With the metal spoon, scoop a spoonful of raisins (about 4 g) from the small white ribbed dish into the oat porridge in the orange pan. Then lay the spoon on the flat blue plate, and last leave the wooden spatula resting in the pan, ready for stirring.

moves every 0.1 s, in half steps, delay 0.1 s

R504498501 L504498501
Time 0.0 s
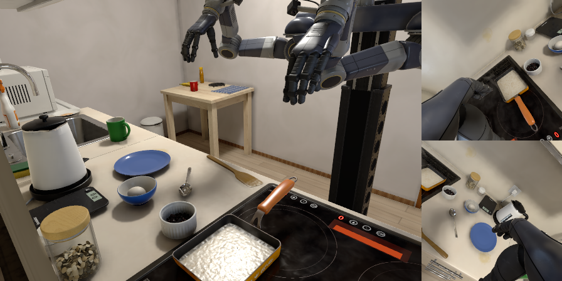C522 R493524498500600500428500431096t515488623i521606624m504606625r487607622l472604602e522521577 L548536396500600500572500569096t515512623i521394624m504394625r487393622l472396602e587537465

R504504501 L504504501
R504518501e499520498 L502518499e499518498
R502534499e499536498 L502534499e499536498
R502544499e499546498 L503546501e499546498
R504548499e499550498 L504550501e500550500
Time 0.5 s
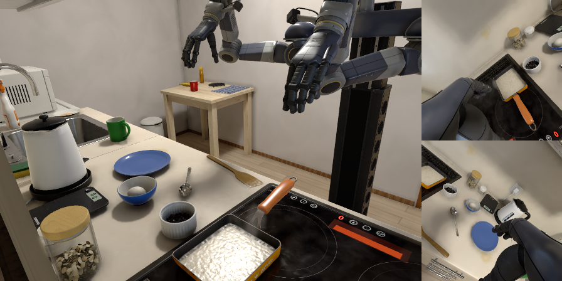C522 R493530498500600500428500431096t515488623i521606624m504606625r487607622l472604602e522526577 L548542396500600500572500569096t515512623i521394624m504394625r487393622l472396602e587541465

R504550501e499552498 L504550501e500550500
R504544501e499546498 L504544499e499544498
R504530501e499536496 L502532499e499536496
R502512499 L504514501
L504500501
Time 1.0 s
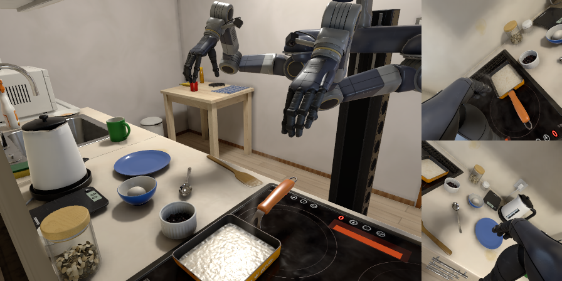C522 R493542498500600500428500431096t515488623i521606624m504606625r487607622l472604602e522538577 L548554396501600500572500569096t515512623i521394624m504394625r487393622l472396602e587554465

R504498501
hold
hold
hold
Ri499500500m500496500
Ri497500500m500476497r500484501l500495502
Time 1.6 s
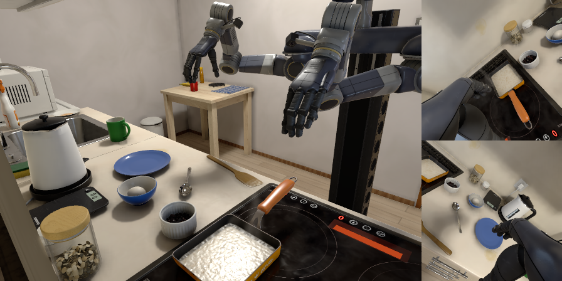C522 R493542498500600500428500431096t515488623i521606624m504606625r487607622l472604602e522539577 L548553396500600500572500569096t515512623i521394624m504394625r487393622l472396602e587554465

Ri496500500m501450480r500456492l502471507
Ri495500500m502446456r502438465l506442491
Rm502467457r503454448l507442463
Rm501488475l505469455
Rr501497481l501494468
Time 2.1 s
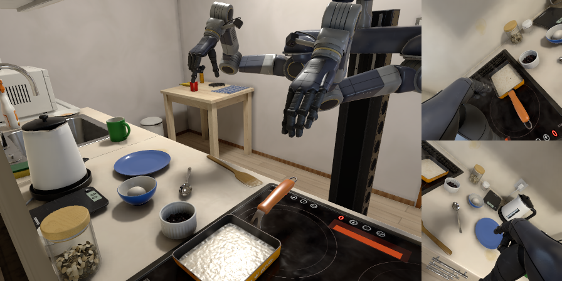C522 R493542498500600500428500431073t515488623i516605624m506546585r489542588l478545593e522539577 L548553396500600500572500569096t515512623i521394624m504394625r487393622l472396602e587554465

Rm500499495
Rr500500496l500500495
hold
Rr500500498 Lr500502500
Rr500501499 Li501500500m501500500r500520501l501508504
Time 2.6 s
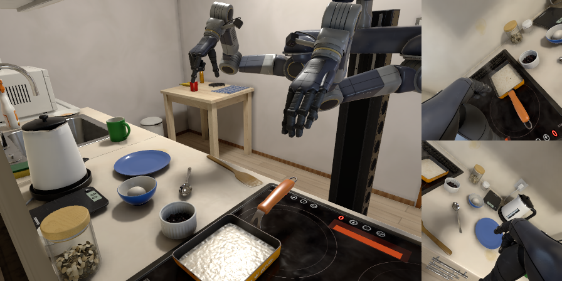C522 R493542498500600500428500431072t515488623i515605624m506544575r490540567l479539560e522539577 L548553396500600500572500569096t515512623i521394624m504394625r487393622l472396602e587554465

Li502500500r501551487l503537506
Li502500500m502500500r502562457l507561486
Lr502541448l506552460
Lr502514463l504525456
Lr501501487l500503475
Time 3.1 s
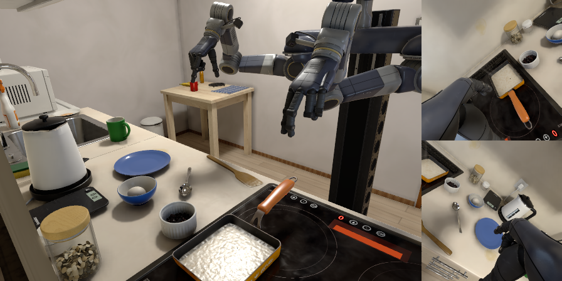C522 R493542498500600500428500431072t515488623i515605624m506544574r490540566l478539559e522539577 L548553396500600500572500569096t515512623i523394624m506394625r490460575l479461578e587554465

Ll501500492
Lr500499496l500500495
Ll500500496
Lr500500498l500500498
R503502495500502500500t500507502i500487502 L504500501503498501500t500493501i501511501m500508500l500500499
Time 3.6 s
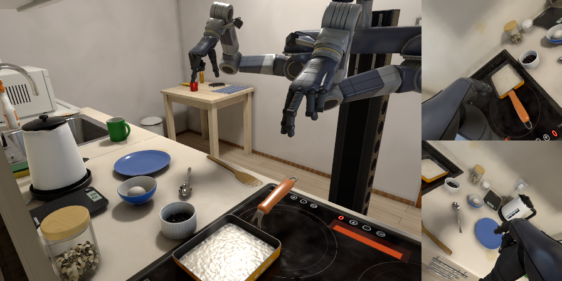C522 R493542498500600500428500431072t515488623i515605624m506544574r490540566l478539559e522539577 L548553396500600500572500569096t515512623i523394624m506394625r490460566l479461560e587554465

R499512484500506500500t500512501i500483498 L504502505508492504500t500488501i501515501m500512500
R492528463500512500500t500511501i500485496 L506504513516484510500t500488501i500513500m500512500
R487546439501520502500t500510499i500488486 L509508520526474515500t500488500i500511500m500512500
R481560422501528502500t500509494i501488485 L510510526535466518500t500487500i500512500m500512500
R478568412500530500500t500511488i501490489e477506436 L514512529540460519500t500487500i500505500m500512500
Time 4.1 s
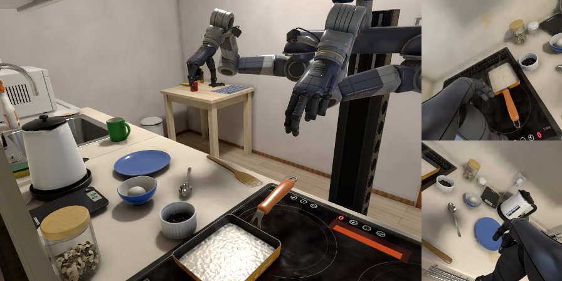C522 R491548490500600500422501438048t515501624i515584619m506544574r490540566l478539559e519540572 L548554400493599512563495577073t515498624i524412625m506408625r490460567l478461560e587553467

R477570411498532501500t500511484i501490496 L513514534540460521500t500495500i500505500m500505500
R477570411499532503500t501511487i501494499 L514514536540460521500t500496500m500504500
R477570411501532502500t501511493i501495499 L514514536542460520500t500492499i500506499m500504499r500500499l501500499e502490537
R477570411501532502500t501510498 L514514536542458520500t500499500i500501500m500502500l501500500e503474549
R477570411499532503500t500503499i501493498m500500499r500500499 L514516536540458521500t500501500e506472553
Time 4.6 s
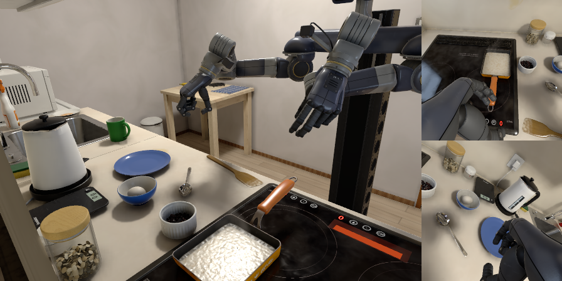C522 R484568466501600501407501464023t516519607i517570608m506544574r490541566l478539559e514542550 L550558410464584540533472590049t515485624i524421625m506420625r490460566l479461560e587552475

R477570411499532503500t500496500i500499500m501500500r500499500 L514516537540460521500e508484546
R479572414498530501500t500499500m501500500 L514516537540460521500t500501500e510492543
R482576424498526501500t500505499i500496499m500500499r500500499 L512518538540460521500e513492546
R486576444501520502500t501515496i502487495m500500497r500500497l501501498 L512516538540460521500
R493570471501512502500t500501500i500500501m499500500r500501500l501500500 L513514540540460521500
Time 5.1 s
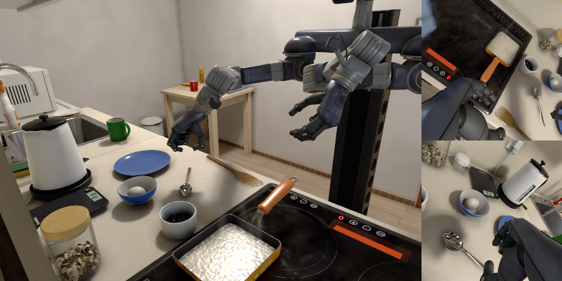C522 R477591440501600500400501493014t517525606i518565606m507544573r490540565l479539559e517548522 L552562421428552546506438578050t515486624i524421625m506421625r490460566l479461560e590547490

R499560492t500498501i499507502r500500501l500500501 L513516540540460521500
R502540499 L511514541538462519500
R501520502m500500501 L509512535532468515500
R503506501 L505508522523478512500
R503502501 L504504511513488506500
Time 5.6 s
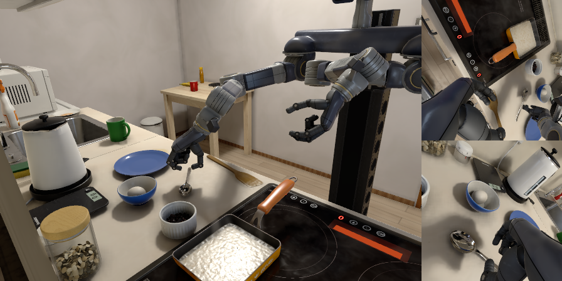C522 R476602438500600500400500496015t517526606i517569607m506544574r490540566l479539560e519555517 L553565430409526532496416555050t515486624i524421625m506421625r490460566l479461560e597546506

hold
hold
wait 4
R504496501 L504498501
L506498500
R504496501
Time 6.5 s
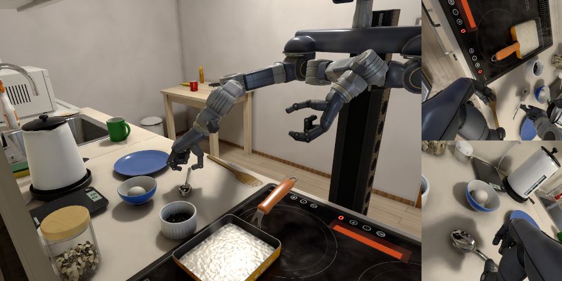C522 R476603438500600500400500496015t517526606i517569607m506543574r490540566l478539560e519555517 L553565432407522529495413550050t515486624i524421625m506421625r490460566l479461560e598545508

hold
hold
R500504500500502500500e501494497
R499514498498504501500
R497526497498506501500
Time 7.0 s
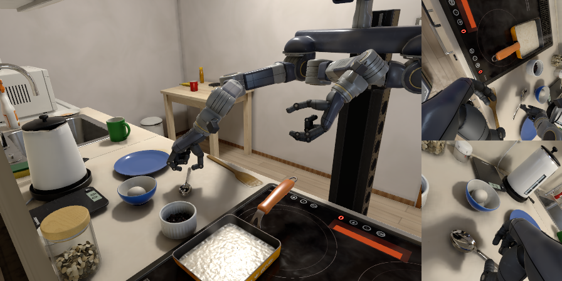C522 R476603438500600500400500497015t517526606i517569607m506543574r490540566l478539560e519554517 L554565432407522529495413550050t515486624i524421625m506421625r490460566l479461560e598545508

R495538497500506500500
R497538499
R499534498
R500528500
R503522501
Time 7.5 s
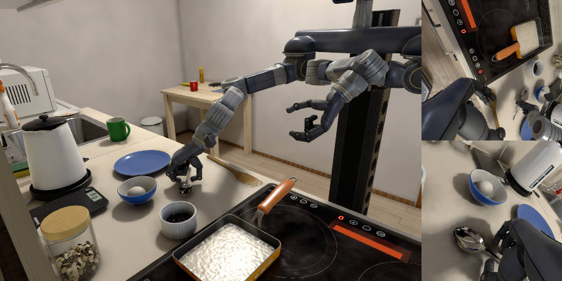C522 R474613438500600500400500501015t517526606i517569607m506543574r490540566l478539560e521559515 L553565432407522529495413550050t515486624i524421625m506421625r490460566l479461560e598545508

R504516501
R504510501
R504508501500502500500i500500501
Rt500499501
R503508501i500499502
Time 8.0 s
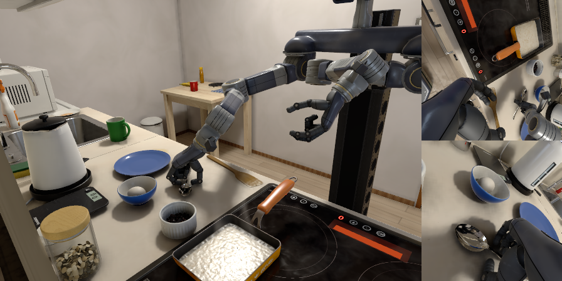C522 R474615438500600499400500501015t517526606i517569607m506543574r490540566l478539560e521560515 L554565432407522529495413550050t515486624i524421625m506421625r490460566l479461560e598545508

hold
R504506501
R504492501t501499501
R504478501i499500502
R503478501
Ri500500499
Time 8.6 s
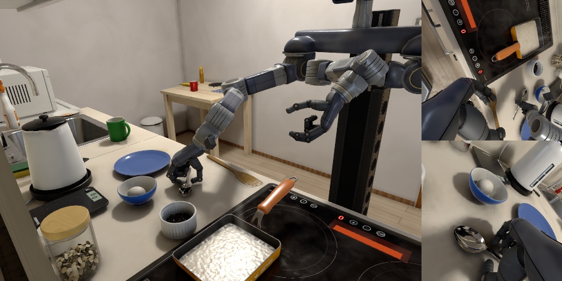C522 R474613437500600500400500501016t517525607i517568609m506543574r490540566l478539560e521560515 L553565431407522529495413550050t515486624i524421625m506421625r490460566l479461560e598545508

Rt499501500
hold
Rt500505500i501495500
hold
Ri501495500
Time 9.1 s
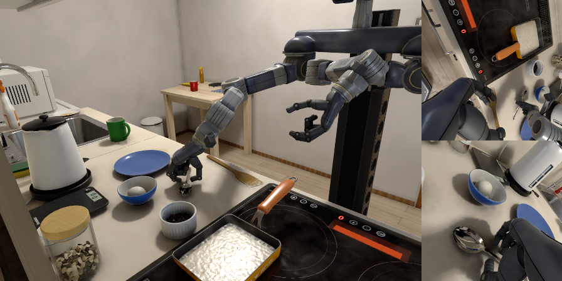C522 R474612438500600500400500501012t517527607i518566608m506543574r490540566l478539560e521559515 L553565432407522529495413550050t515486624i524421625m506421625r490460566l479461560e598545508

Rt500502500i500495500
Rt500502500i500495500
Rt500502500i500495500
Rt500503500i501495500
Rt500504500i501495500
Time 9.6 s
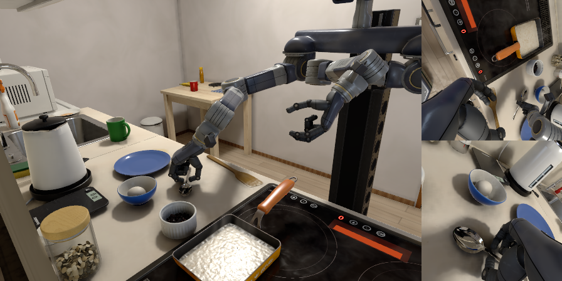C522 R474612438500600500400500501004t517532607i518559608m506543574r490540566l478539560e521559515 L554565432407522529495413550050t515486624i524421625m506421625r490460566l479461560e598545508

Ri500495500
Rt500504499i500495499
Rt500503499
Rt500499499i500499499
Rt501503497i501495497m500500499r500500499l500500499
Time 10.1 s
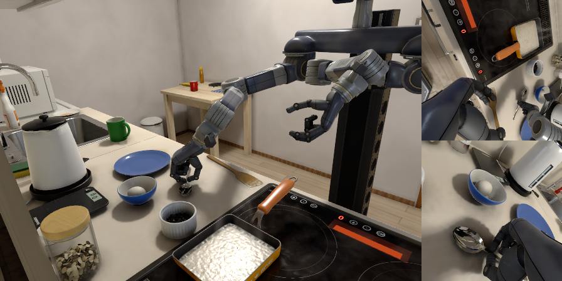C522 R475612438500600500400500501000t517536607i519553608m506543574r490540566l478539560e521559515 L554565432407522529495413550050t515486624i524421625m506421625r490460566l479461560e598545508

Rt501508495i502491494m500500497r500500497l501500497
Rt501511494i502489493m500500497
Rt501508497i502492496m500500497r500500497l501501497
Rt501506498i501495498m500500497r500500497l501500497
Rt500502499i500498499m500500497l500500498
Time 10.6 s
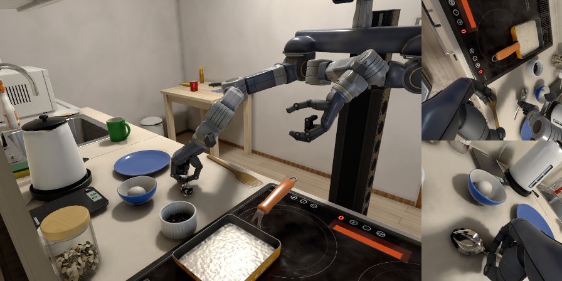C522 R474612438500600499400500501000t517537605i519551607m506543570r490540562l479540556e521559515 L554565432407522529495413550050t515486624i524421625m506421625r490460566l479461560e598545508

Rr499501499l500501499
hold
R504494499
R504484499t501503499m500500501l500500501
R503470501e497482497
R503460501t501504499i501497499r500500501e496474499
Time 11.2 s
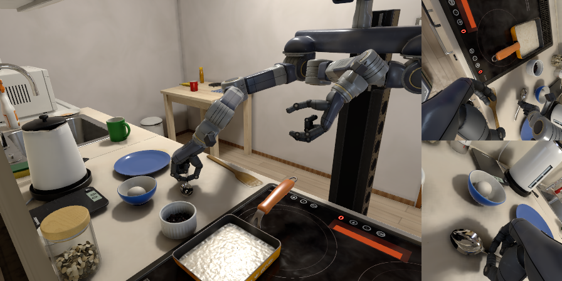C522 R475612438500600500400500501000t517536606i519551607m506543568r490541561l479540555e521559515 L553565432407522529495413550050t515486624i524421625m506421625r490460566l479461560e598545508

R503454501m500500501
R503456501
R502468499i500496498
R502480499
R504490499
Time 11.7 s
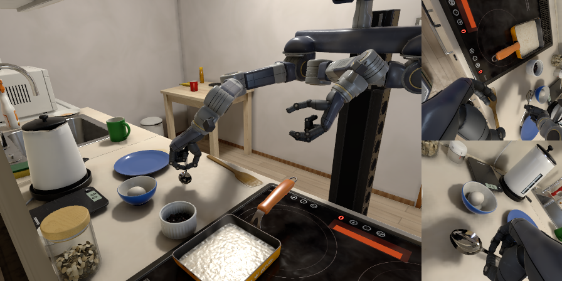C522 R474601438500600500400500501000t518536606i520551608m506543569r490541562l478540556e520553515 L554565432407522529495413550050t515486624i524421625m506421625r490460566l479461560e598545508

hold
hold
R503498501
R503496501 L500500500501500502500t500496500i500504500m500504500
R504490501 L494504502503498503500t500495500i500505500m500505500
R506482498499502498500 L485510505505496503500t500495500i500505500m500505500
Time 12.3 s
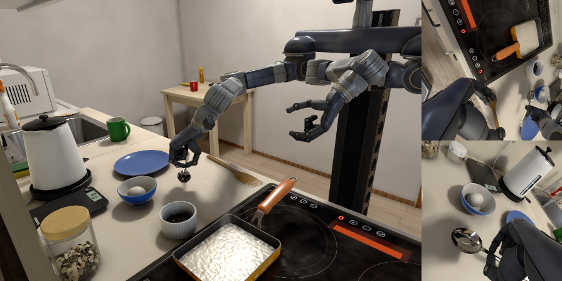C522 R475600438500600500400500501000t518536606i519551608m506543569r490541562l478540556e520552515 L553565432407521529496413550048t515485624i524422625m506421625r490460566l479461560e598545508

R509466495497508497500 L468518510508494506500t500496500i500505500m500505500
R512452492496512495500 L452526513511492509500t500496500i500504500m500504500e509500514
R522450483493514492500 L445528513514490510500t500496500
R534456474493516490500e516470463 L442530515514490512500t500496499i500503499m500503499
R541466470494518489500 L442532515514490512500t501485497i499508498m500508498r500499498l500500498
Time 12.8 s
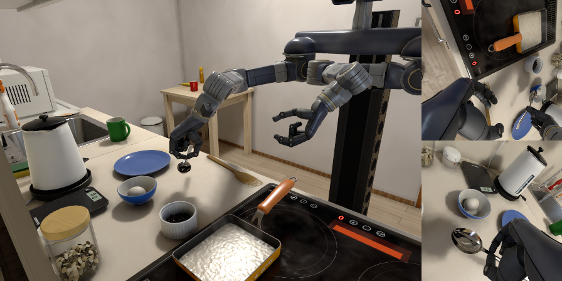C522 R477591435504600496401505509000t518536606i519551608m506543569r490541562l478540556e521549511 L542571434404513524498409541034t515478624i524429625m506429625r490460566l479461560e601546511

R546474468495518491500 L442532515516490510500t500497500i500502500m500502500r500499500l499500500
R546482468493516492500 L442532515516490510500t499503501i500497501m500498501r500500501l500500501
R541482472493514492500 L440532517514488510500l500500501
R529488480496510493500 L440532517514488510500
R520492489497506497500 L442530517514490510500t500502500
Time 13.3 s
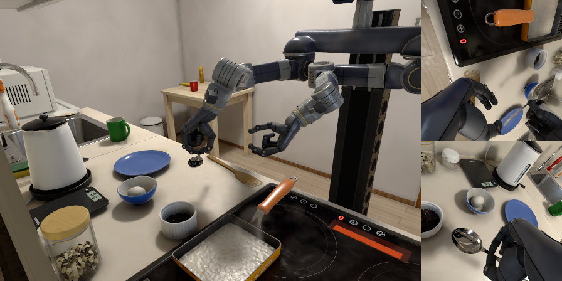C522 R489584426512599489404515524000t518536606i519551608m506543569r490541562l478540556e526544502 L525579438401500515505404528029t515475624i524430625m506431625r490460566l479461560e602549513

R511496496 L443526512512492511500
L443520512511492509500
L446510509
L451500505503498501500
L457494503
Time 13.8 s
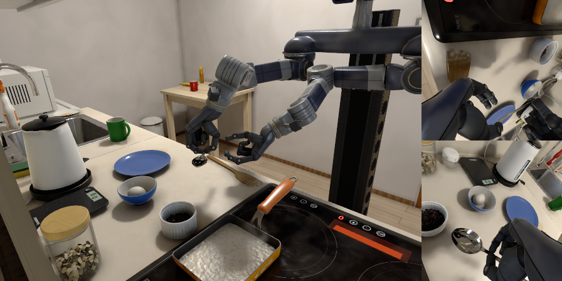C522 R491583425513598487405517527000t518536606i519551608m506543569r490541562l478540556e527543500 L508585441401490508511402518032t515477624i524430625m506430625r490460566l479461560e600551511

L461494502
L472496503
L484496501
hold
hold
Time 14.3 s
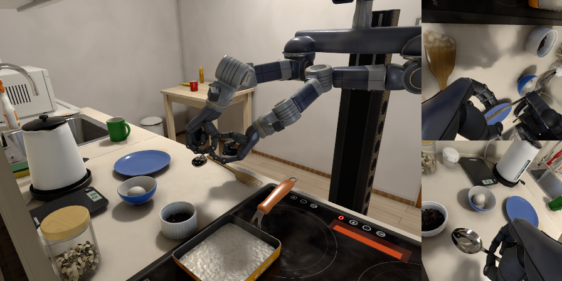C522 R491583425513598487405517526000t518536606i519551608m506543569r490541562l478540556e527543500 L498585442401490507511402518032t515477624i524430625m506430625r490460566l479461560e598551507

L503498501
hold
Lt500496500i500504500m500504500
L504500499t500495500i500505500m500505500
L504502499i500505500m500505500
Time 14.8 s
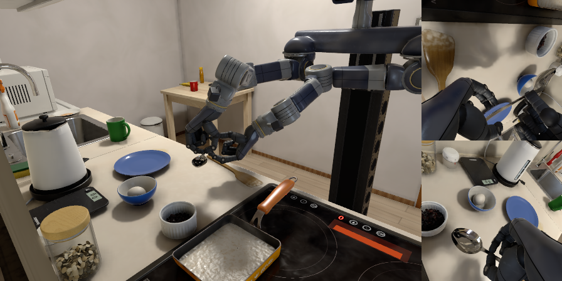C522 R491583425513598487405517526000t518536606i519551608m506543569r490541562l478540556e527543500 L497585442401490507511402518028t515475624i524432626m506432625r490460566l479461560e598550506

Lt500496500i500505500m500505500
Lt500497500i500505500m500505500
Lt500497500i500506500m500505500
Lt500497500i500506500m500505500
Lt500496500i500506500m500505500
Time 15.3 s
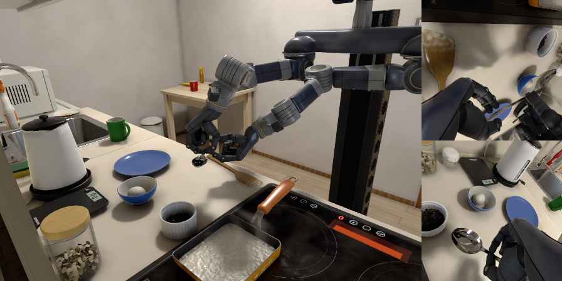C522 R491583425513598487405517526000t518536606i519551608m506543569r490541562l478540556e527543500 L498585442401490507511402518016t515470624i524439626m506439625r490460566l479461560e598551506

Lt500496500i500506500m500505500
Lt500496500i500506500m500505500
Lt500496500i500505500m500505500
Lt500496500
Lt500495500
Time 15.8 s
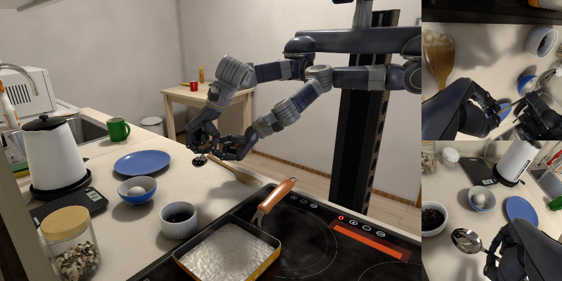C522 R491583425513598487405517526000t518536606i519551608m506543569r490541562l478540556e527543500 L498585442401490507511402518001t515464624i524447626m506448626r490460566l479461560e598551506

Lt501490496i498508497m500505497r500500499
Lt503474488i495516493m499512492r500500497l500500498
Ri501498499 Lt506461477i493523488m498519487l501500497
Rt500501500i500499500 Lt506460475i495524487r500500497
Rt500499500i500501500 Lt506460476i497525487m498519488r500500497l501499497
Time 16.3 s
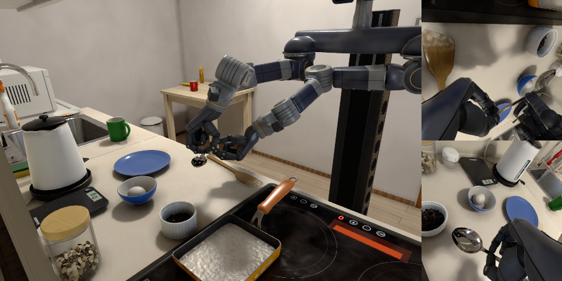C522 R491583425513598487405517526000t518536606i519551608m506543569r490541562l478540556e527543500 L498585442401490507511402518000t515461624i519449626m506450624r490460564l479461558e598551506

Rt500497500i500502500 Lt505461476i494524487r500500497
Rt500496500i500504500 Lr500500497l500500498
Rt500495501i499506500 Lr500500497l500500498
Rt499488501i498515500m500500502r500500502l500500502
Rt499489500i498515500 Lr499499498l500499498
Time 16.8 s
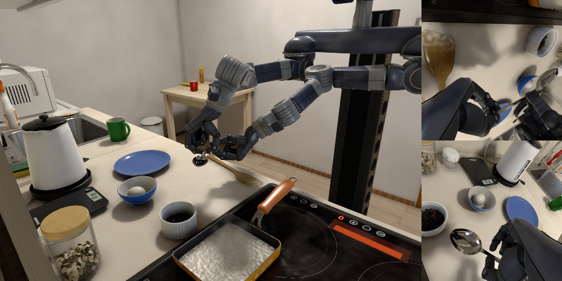C522 R491583425513598487405517526002t518532607i519555608m506543569r490541562l478540556e527543500 L498585442401490507511402518000t516461623i524449626m506450625r491460560l479460554e598551506

Rt499494499m500500502r500500502
Rt500500499i499504500m500500503r500500502l500500501
Rr500500502 Li493523488r500499499l500499499
hold
Rl501499501
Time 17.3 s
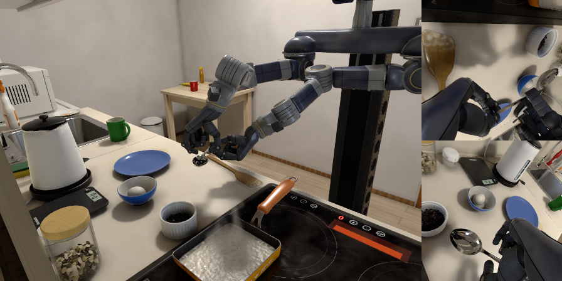C522 R491583425513598487405517526017t517524606i517569608m506543574r490541565l478540558e527543500 L498585442401490507511402518000t516460623i524449626m507450625r490459557l478459552e598551506

Lt504461477r500499499l500499499
hold
R502496499l500500501
R503490501
R501478504
R497462505
R496454506
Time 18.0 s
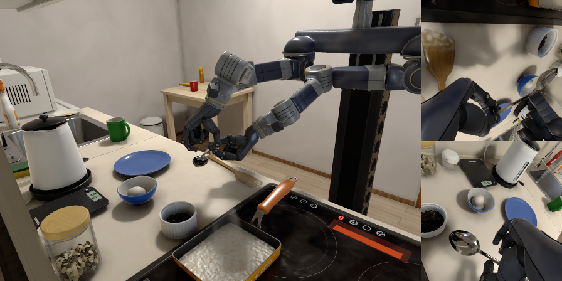C522 R490580425513598487405517526017t517524606i517569608m506543574r490541566l478539560e527542500 L498585442401490507511402518000t516460623i524449626m507450625r490458556l478458551e598551506

R499470504 Le504534499
Le507562496
Le510570493
Le510570486
Le513572481
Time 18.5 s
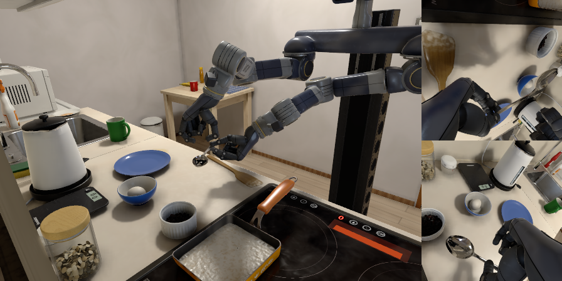C522 R489575426514598487405517526017t517524606i517569608m506543574r490541566l478539560e528539500 L497585442401491507511402518000t516460623i524449626m507450625r490458556l478458551e599561506

R504498501 Le514568477
Le514564470
Lt503461477r500499499e514562466
L502498499e513558462
Le514554460
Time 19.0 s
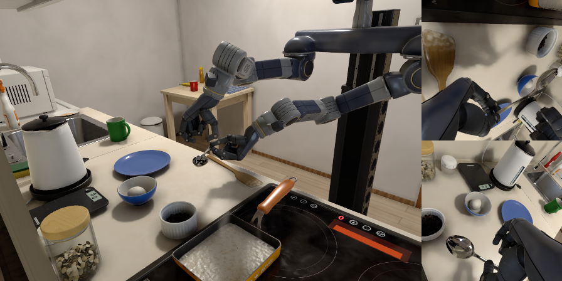C522 R490575426513598487405517526017t517524606i517569608m506543574r490541566l478539560e528539500 L498585442401491507511402518000t516460623i524449626m507450625r490458556l478458551e604579500

Le516550457
Le515544455
Le514540453
Le514536451
Le513532450
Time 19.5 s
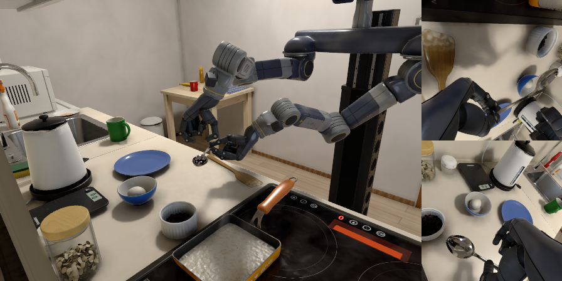C522 R490575426513598487405517526017t517524606i517569608m506543574r490541566l478539560e528539500 L497585442401491507511402518000t516460623i524449626m507450625r490457555l478458551e608593489

Le513528450
Le513524450
Le511520450
Le511516450
Le511514448
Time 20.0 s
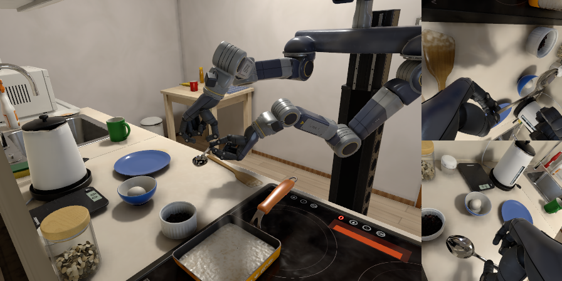C522 R490575426513598487405517526017t517524606i517569608m506543574r490541566l478539560e528539500 L497585442401491507511402518000t516460623i524449626m507450625r490457555l478458551e612600475

R492490502494498502500 L508496498500502500500e509510457
R473478507482494504500 L517494494500504500500
R454478508473490507500 L534488487501510497500
R447490506467488509500e465518562 L551482477503516495500
R455500496463486510500 L564478469502520493500t502462477m498518489
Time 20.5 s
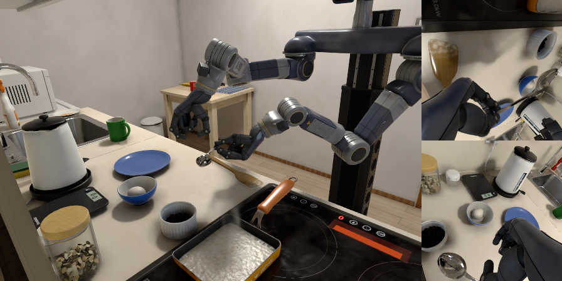C522 R482572426511596473403516519017t517524606i517569608m506543574r490541566l478539560e523540507 L503584440401492512510402516000t516460623i524449626m507450625r490457555l478458551e614603466

R465510484463486510500 L571476465504524492500
R478518471463486510500 L575472465504526492500
R487524460463486510500 L573466466504528492500
R494528456463486510500 L568462470505530490500e486476444
R495532453463488510500 L563460475505532488500
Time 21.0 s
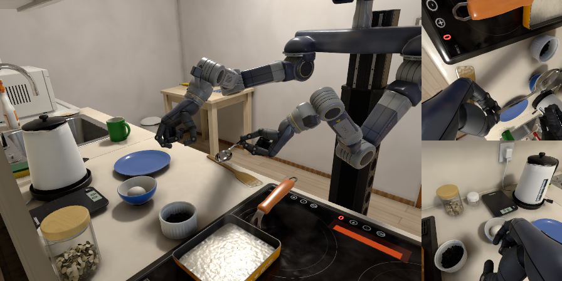C522 R474576418509582443401511500017t517524606i517569608m506543574r490541566l478539560e518552519 L522577432406499535505401510000t515460623i524449626m506450625r490457555l478458551e615602458

R495534453463488510500 L558456479505532488500
R495536453466488511500 L551454482505532490500
R497540459473490509500 L545456483505532490500e490456430
R502542466485494505500 L544456486506532492500e523462396
R505540475492498502500 L546458485505530490500e550460375
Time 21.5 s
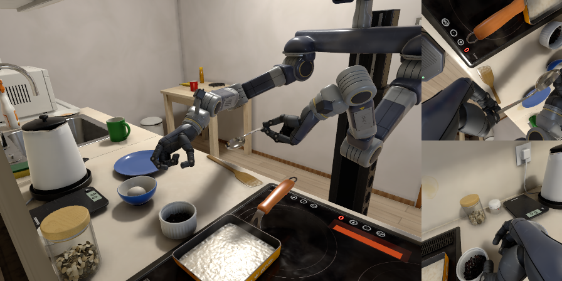C522 R472586405511563423401501487017t517524606i517569608m506543574r490541566l478539560e521566521 L536566428421506561497400505000t515460623i524449626m506450625r490457555l478458551e610592441

R505528484 L547460483505530490500e559448378
R504516492 L548460485505530490500e558438393
L544460488505530490500e553430409
L536464488506526492500e544430429
L527474491504518494500e531446454
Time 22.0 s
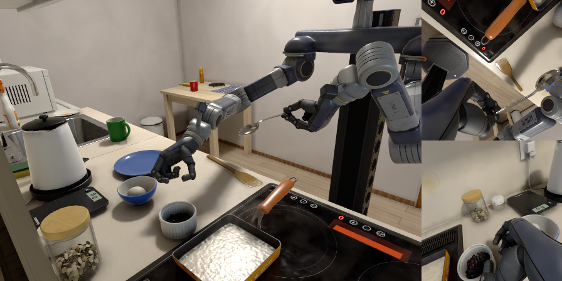C522 R473592401511562422401500487017t517524606i517569608m506543574r490541566l478539560e523570518 L548556425440510579488401503000t515460623i524449626m506450625r490457555l478458551e624578411

L516484497501510497500e518470477
Le506486492
L503496501
hold
hold
hold
